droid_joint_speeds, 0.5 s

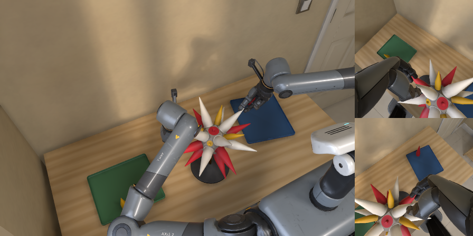R joints 91 84 -75 131 100 -73 146, 505 -118 351, 4 70 -71, 30 -69 -66, 25, tips 17 24 124, 25 64 125, 6 66 125, -14 43 57. L joints 46 67 -26 128 84 -98 134, 514 146 353, -1 -68 -73, -41 -66 62, 26, tips 16 -24 124, 25 -67 125, 6 -66 125, -14 -43 57. Torso joints 736. Base. Camera -67 445 1253, 56 -27 -78, -47 -88 -3

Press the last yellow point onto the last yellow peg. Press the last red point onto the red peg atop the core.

[-0.06, -0.02, -0.10, -0.58, -0.21, -0.16, -0.98, 0.53, 0.000, -0.010, 0.000, 0.001, 0.018, 0.000, 0.000, 0.015, 0.000, 0.001, -0.004, 0.016, -0.70, 0.56, 0.54, -0.08, -0.03, 0.35, -1.37, 0.64, 0.000, 0.002, 0.000, 0.002, -0.006, 0.000, 0.000, -0.006, 0.000, 0.000, 0.002, 0.014, 0.001, 0.000, 0.000, 0.000]
